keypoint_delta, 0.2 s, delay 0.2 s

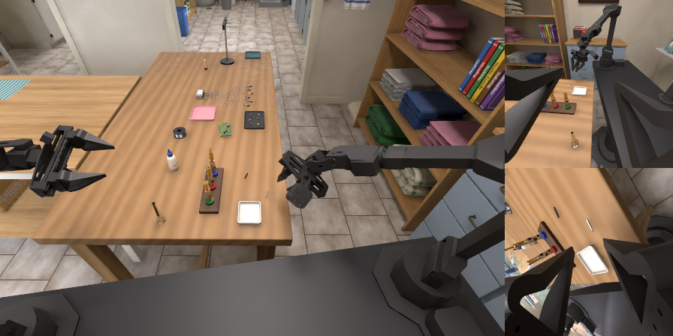R 94 556 486, -48 82 31, 74 57 -35, 37. L -304 356 375, 99 13 6, 3 24 -97, 66. Camera 649, 0 71 71, 100 0 0

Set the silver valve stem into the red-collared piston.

R491500506523512507503502486
